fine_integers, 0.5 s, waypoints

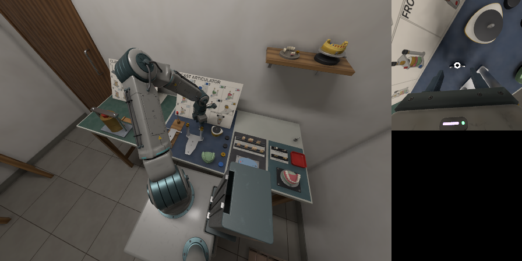R 75 -452 59, 0 0 -100, -62 78 0, 64. Base. Head -74 54. Camera -56 79 733, 17 -57 -80, -96 -28 0
7469,-45222,5858,-10313,29613,36,6428,0,0,0,-12834,9339

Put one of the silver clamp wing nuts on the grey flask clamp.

6866,-45327,1888,-10184,29658,37,6428,-1,0,1,-12832,9339
